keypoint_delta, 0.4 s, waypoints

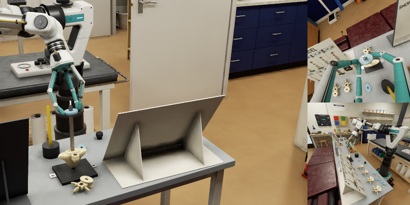R -238 604 1317, 37 82 -44, -81 52 26, 32, tips 0 -6 200, 47 28 200, -4 4 199. Base. Camera 849, 1 40 92, 100 -4 0

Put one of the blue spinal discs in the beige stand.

R500586501488507503512492495t500501499i494497500m507500497
